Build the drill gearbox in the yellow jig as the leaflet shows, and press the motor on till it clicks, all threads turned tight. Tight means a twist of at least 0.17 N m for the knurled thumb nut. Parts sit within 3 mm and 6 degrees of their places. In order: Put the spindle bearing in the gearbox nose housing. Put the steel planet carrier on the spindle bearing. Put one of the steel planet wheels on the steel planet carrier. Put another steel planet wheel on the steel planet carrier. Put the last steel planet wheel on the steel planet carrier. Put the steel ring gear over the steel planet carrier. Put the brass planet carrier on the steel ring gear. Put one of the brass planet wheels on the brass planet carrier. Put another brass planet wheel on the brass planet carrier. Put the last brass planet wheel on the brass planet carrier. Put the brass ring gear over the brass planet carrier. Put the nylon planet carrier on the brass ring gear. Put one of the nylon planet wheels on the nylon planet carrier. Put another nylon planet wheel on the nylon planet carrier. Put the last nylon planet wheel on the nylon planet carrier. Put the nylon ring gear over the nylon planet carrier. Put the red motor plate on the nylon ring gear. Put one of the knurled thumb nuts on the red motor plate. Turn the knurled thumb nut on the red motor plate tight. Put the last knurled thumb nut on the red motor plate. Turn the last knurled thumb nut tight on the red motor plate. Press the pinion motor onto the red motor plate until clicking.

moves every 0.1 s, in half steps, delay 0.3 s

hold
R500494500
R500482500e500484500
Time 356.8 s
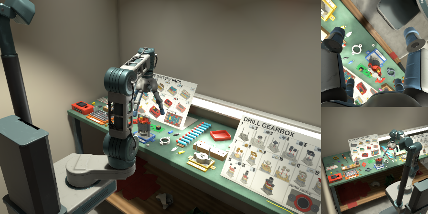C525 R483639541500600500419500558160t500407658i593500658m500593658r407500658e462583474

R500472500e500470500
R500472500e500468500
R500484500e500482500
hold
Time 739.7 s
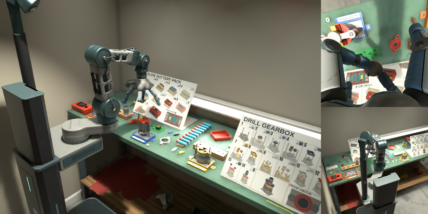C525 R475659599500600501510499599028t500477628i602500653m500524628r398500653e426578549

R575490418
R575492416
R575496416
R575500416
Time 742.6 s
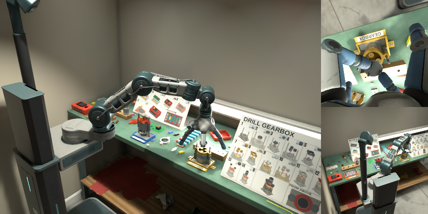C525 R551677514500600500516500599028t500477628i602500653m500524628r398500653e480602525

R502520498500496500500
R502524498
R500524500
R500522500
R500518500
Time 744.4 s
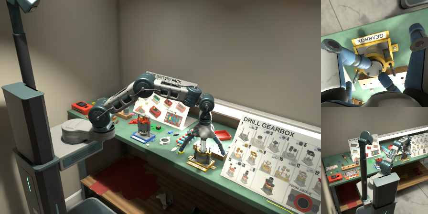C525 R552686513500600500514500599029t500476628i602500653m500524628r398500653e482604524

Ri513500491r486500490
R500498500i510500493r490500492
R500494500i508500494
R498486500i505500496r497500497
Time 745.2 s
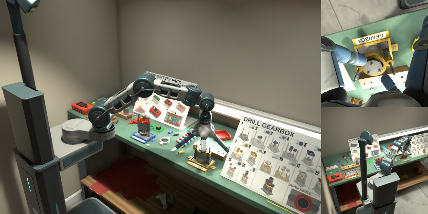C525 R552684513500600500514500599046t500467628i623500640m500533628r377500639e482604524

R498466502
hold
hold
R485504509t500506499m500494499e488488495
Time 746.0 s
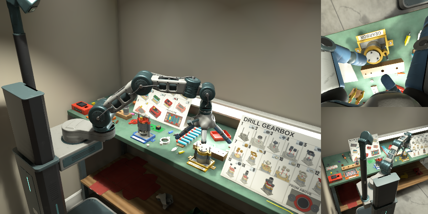C525 R551673514500600500514500599044t500469628i624500638m500532628r376500638e479601525

R425534564499498490500t500505500m500496501
R422540568497498488500t500504500m500496501
R420542568499500488500t500501499i499500501m500498499r501500500
R423542564499502492500t500502500i500500501m500497500r500500499
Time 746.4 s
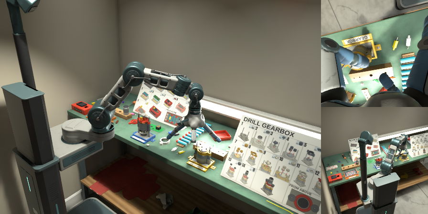C525 R539677523503600499514500599033t500474628i623500638m500526627r376500639e468590528

R427540557498504494500t500501499i498500501m500498499r501500501
R438536547t500500501i501500500m500500501r499500500
R447530538502502500500t500500501m500500501
R460522527
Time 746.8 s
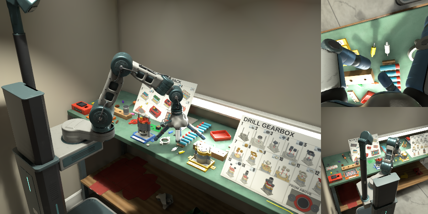C525 R524685537513599498514500599027t500477627i624500638m500523627r377500638e454582534

R472516520500502500500t500501500
R485508511
hold
R500500500
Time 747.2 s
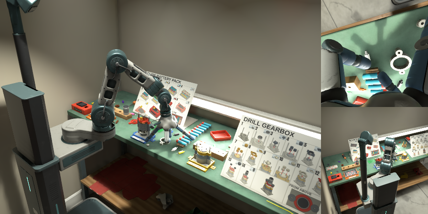C525 R512692545514599498516500599025t500478628i624500638m500522628r376500638e449580537

hold
hold
R492500495500504498500
R487502493500510496500
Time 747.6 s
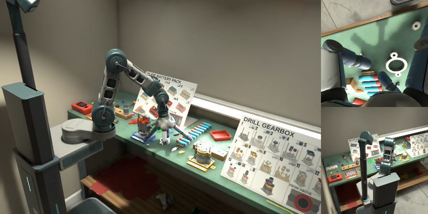C525 R511693546515599497516500599024t500479628i625500638m500522628r376500638e448580538

R490510495
R496518500
R500520500
R500516500
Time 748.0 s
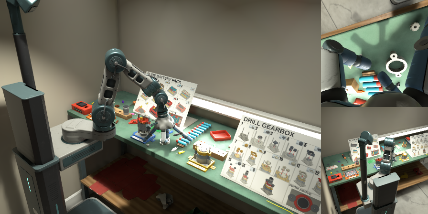C525 R509693545516599497519500598024t500479628i625500638m500522628r376500638e447580538

R498512500
R500510500
R506504500
R512500499
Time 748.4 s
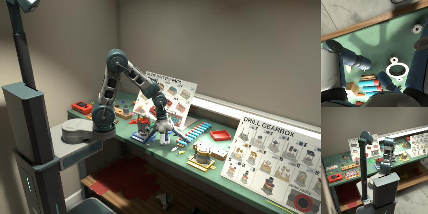C525 R509696545516599497520500598024t500479628i625500638m500522628r376500638e449580538

R518500499
R522500498
R524500498
R524500498
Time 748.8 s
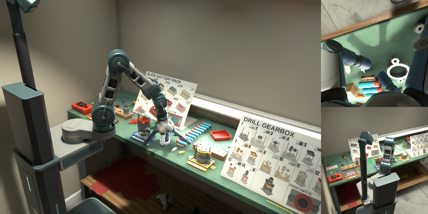C525 R510698545516599497520500598024t500479628i625500638m500522628r376500638e451581539

R522500498
R522500496
R524500496
R524500498
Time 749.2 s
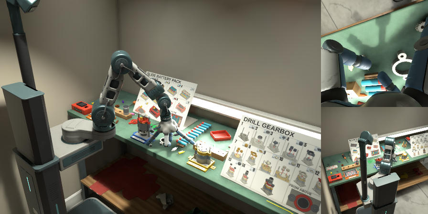C525 R515698545516599497520500598024t500479628i625500638m500522628r376500638e455582539

R524500498
R522498498
R512500499
hold
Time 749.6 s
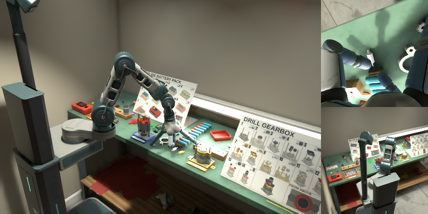C525 R520698544516599497520500598024t500479628i625500638m500522628r376500638e458584539

R496494502
R492488501
R492484499
R496484500
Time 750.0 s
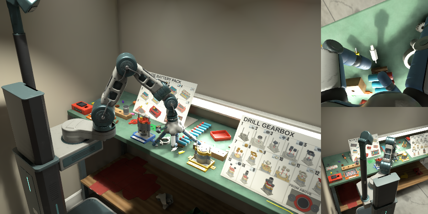C525 R523698544516599497520500598024t500479628i625500638m500522628r376500638e460585539

R498476500
R496470502
R496478502
hold
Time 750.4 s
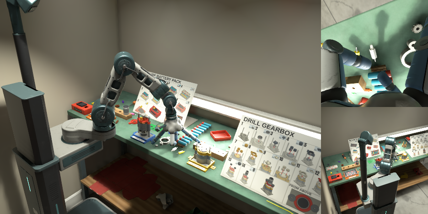C525 R521695544516599497520500598024t500479628i625500638m500522628r376500638e457583539

hold
hold
hold
R490500499498486500500t500501500m500498500
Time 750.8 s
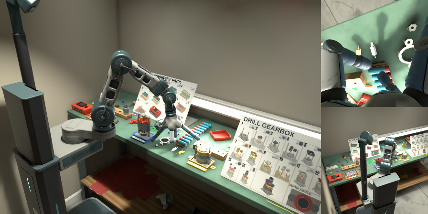C525 R521691544516599497520500598024t500479628i625500638m500522628r376500638e454582538

R480500500494468502500
R468500499492452503500
R460500499493438510500
R452498496495424514500
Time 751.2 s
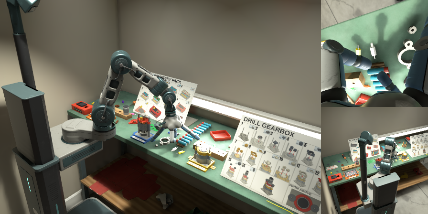C525 R520691544516599497514501599023t500479628i625500638m500521628r376500638e454582538

R446498496495416518500
R446498502497414518500
R447498508499418516500
R453496516499430512500
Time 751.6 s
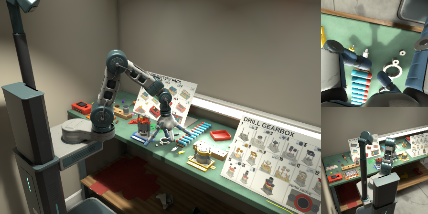C525 R511691544510599498466505594022t500480628i625500638m500520628r376500638e449580536

R460496523500442506500
R468496528500456502500
R476496524500470502500
R487498515500486502500
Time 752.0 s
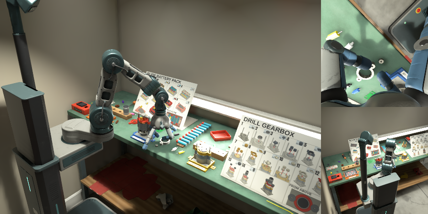C525 R500690546501600500421501562022t500480628i625500638m500520628r376500638e445580533

hold
hold
hold
R500520500502500498500
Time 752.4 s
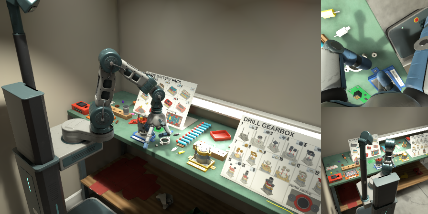C525 R496690550500600500411500546022t500480628i625500638m500520628r376500638e442579533

R502538500506500496500
R500548500506500496500
R500546500506500496500
R500538500
R500530500
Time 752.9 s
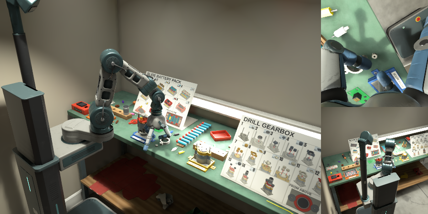C525 R496694550501600502411500546022t500480628i624500638m500520628r376500638e444579534

R500528500
R500524500
R500514500
hold
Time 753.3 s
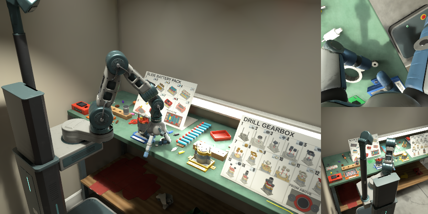C525 R496702550502600504411500546022t500480628i624500638m500520628r376500638e450581534

hold
Rt500505500m500495500
hold
Rt500505500m500495500
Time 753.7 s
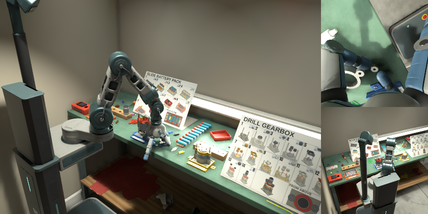C525 R496705550503600504411500546022t500480628i624500638m500520628r376500638e453582535

Rt500505500m500495500
Rt500505500m500495500
Rt500505500m500495500
Rt500500499m500499499
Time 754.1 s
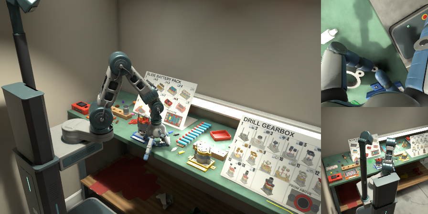C525 R496705550503600504411500546011t500485628i624500638m500515628r376500638e453582535

Rt500501498i497500502m500498497r502500502
Rt500501497i494500506m500497496r506500505
R500494500t500502498i493500506r507500506
R500486500t500502499i493500505m500497498r507500506
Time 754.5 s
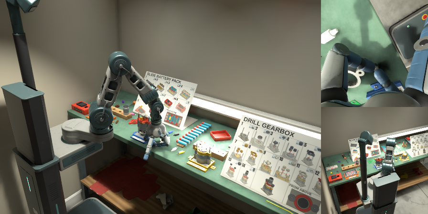C525 R496705550503600504411500546005t500488628i624500638m500513628r376500638e452582535

R500480500i493500505r507500505
R500478500i493500505r507500505
R500470502494500504500i493500505r507500505
R500460502492500505500i493500505r507500505
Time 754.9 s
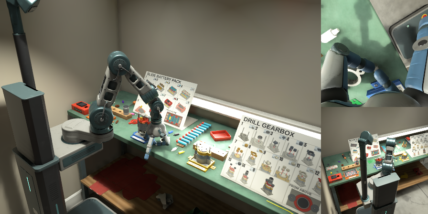C525 R496703550503600505411500546005t500488627i616500645m500512627r383500644e451582535

R500446502494500504500i493500504r507500505e469492492
R500440500
R500458498i496500502r502500501
R500484500i497500502r499500499
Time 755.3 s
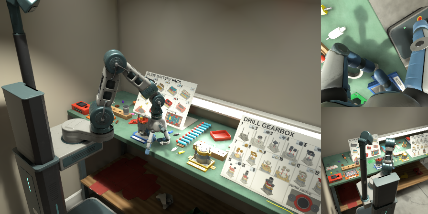C525 R496696551501600501411500546005t500488627i608500650m500512627r391500650e447580535

hold
Rr501500500
hold
R508496497500506500500r503500502
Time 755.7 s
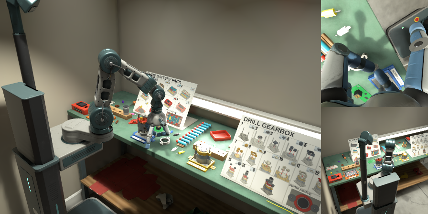C525 R496689550500600500411500546005t500488627i603500653m500512627r394500652e442579533

R521490488500516500500r503500502
R536482479500528500500
R551476470500538500500
R563468463500548500500
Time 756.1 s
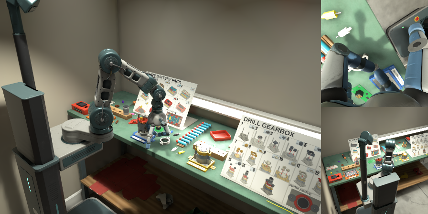C525 R497688550501600500413500548005t500488627i602500654m500512627r395500652e442579533

R576462458500556500500
R580460454500560500500
R582462452498562500500
R582464450498564500500
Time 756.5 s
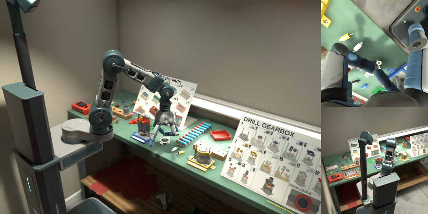C525 R508683543500600500431500572005t500488627i602500654m500512627r397500654e446580532

R580466452500564500500
R574472450500564500500
R570476449500564498500
R566484451500564498500
